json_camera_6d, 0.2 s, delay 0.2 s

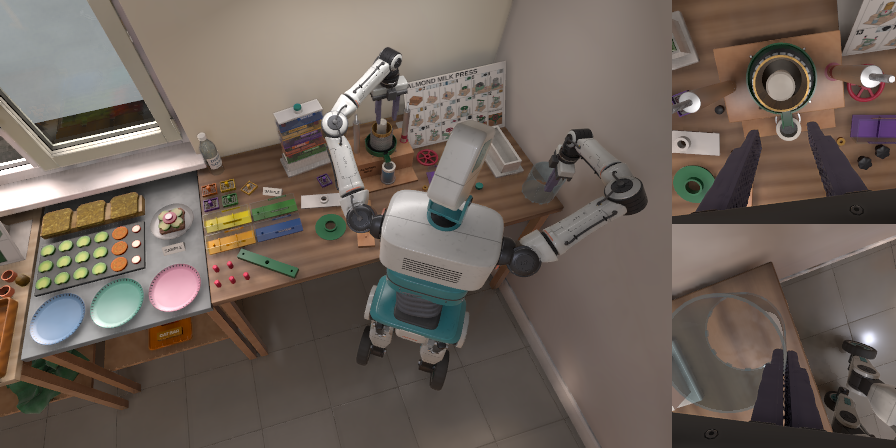R 808 -138 1515, 6 54 84, -23 82 -52, 3. L 194 -408 1542, 5 54 84, 96 -25 10, 53. Base. Camera 1391, -5 -54 -84
{"right": {"position": [0.808, -0.138, 1.515], "rotation": [0.972, 0.159, -0.171, -0.226, 0.825, -0.518], "gripper": 0.003}, "left": {"position": [0.194, -0.408, 1.542], "rotation": [-0.264, -0.803, 0.534, 0.963, -0.250, 0.100], "gripper": 0.053}, "base": [0.000, 0.000, 0.000]}

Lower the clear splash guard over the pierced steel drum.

{"right": {"position": [0.808, -0.123, 1.423], "rotation": [0.967, 0.178, -0.183, -0.248, 0.823, -0.511], "gripper": 0.000}, "left": {"position": [0.195, -0.408, 1.541], "rotation": [-0.264, -0.804, 0.533, 0.963, -0.250, 0.100], "gripper": 0.053}, "base": [0.000, 0.000, 0.000]}
